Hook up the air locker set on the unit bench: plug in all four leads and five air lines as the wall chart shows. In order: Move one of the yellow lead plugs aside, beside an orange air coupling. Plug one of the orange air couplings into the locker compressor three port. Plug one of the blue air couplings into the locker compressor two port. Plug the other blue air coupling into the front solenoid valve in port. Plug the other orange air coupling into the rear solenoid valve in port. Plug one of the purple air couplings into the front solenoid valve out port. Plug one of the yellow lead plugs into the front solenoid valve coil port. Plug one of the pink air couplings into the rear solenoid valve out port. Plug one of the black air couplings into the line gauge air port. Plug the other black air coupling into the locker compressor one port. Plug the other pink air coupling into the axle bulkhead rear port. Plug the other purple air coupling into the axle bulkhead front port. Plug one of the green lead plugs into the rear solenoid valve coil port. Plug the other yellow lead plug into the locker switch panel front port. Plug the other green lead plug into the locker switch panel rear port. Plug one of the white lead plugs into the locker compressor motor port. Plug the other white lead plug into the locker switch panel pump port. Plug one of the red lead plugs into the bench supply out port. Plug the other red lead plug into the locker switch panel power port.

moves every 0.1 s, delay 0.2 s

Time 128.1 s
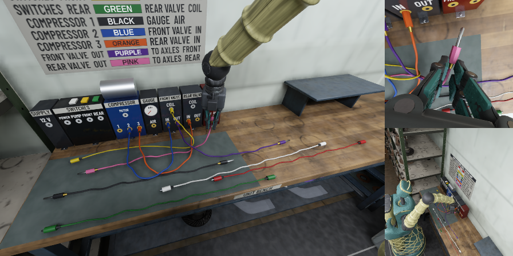C538 R517595380502600509599500486013e565463296 E496539

R490516506500483500500e511512518
R490523510500485500500e507515524
R493525511500489500500e501514523
R496522510500493500500e499511518
R497515506e499507510
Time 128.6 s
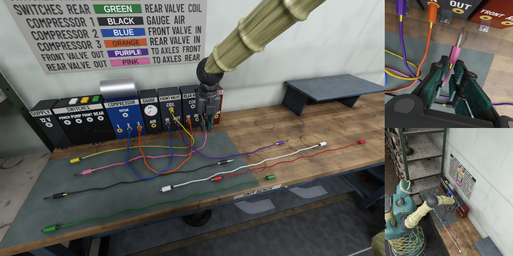C538 R511601382499600509599500517013e570469307 E496539

R499507502501499500500
hold
hold
hold
hold
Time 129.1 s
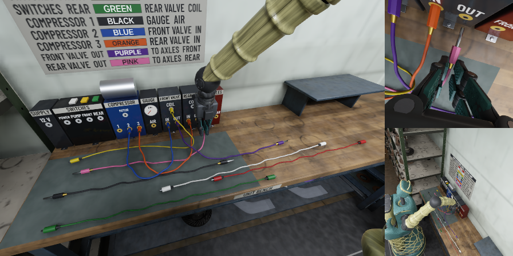C538 R510609386498600509597500526013e569472312 E496539

R498500504499500500500
R496499509
R496500512
R497501513
R497501513
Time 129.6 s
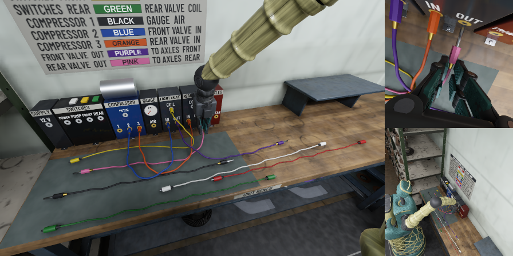C538 R509608387498600508597500525013e569473314 E496539

R497501514
R496501515501500500500
R495502517
R495502518503500501500
R495502522505500502500
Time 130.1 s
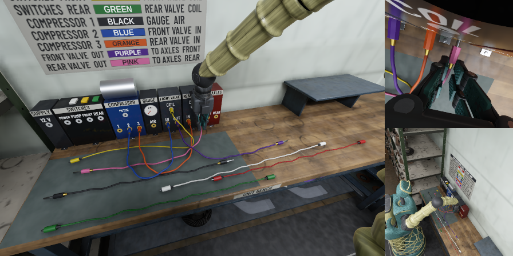C538 R507608394499600507597500526013e567476318 E496539

R495502519
R496502513
hold
hold
R498501507502500501500
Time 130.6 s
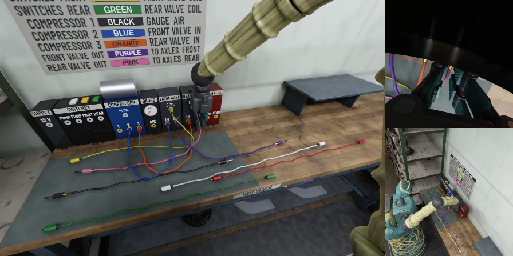C538 R506608397498600508597500525013e566478321 E496539

R499501503501500500513
R499501502
R499501501
R501501499
R502499498
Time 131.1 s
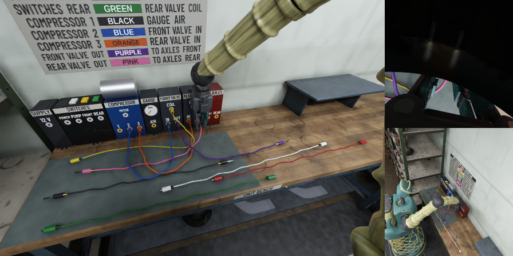C538 R506608397498600508597500525026e566477319 E496539

R502495495500501500500
R502489491500504500500
R504485483500509500503e503485480
R505485477500514500505
R506491477500517500500
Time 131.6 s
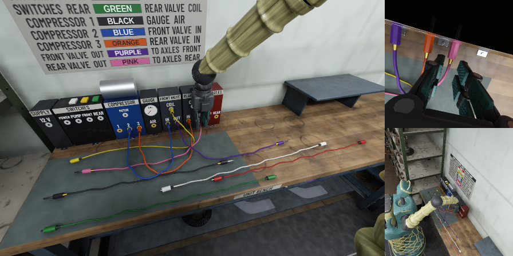C538 R508605394498600508598500521026e567475316 E496539

R505497479500518500503
R504501480499517500500
R504502481499517500503
R506503481500518500500
R505502481500518500503
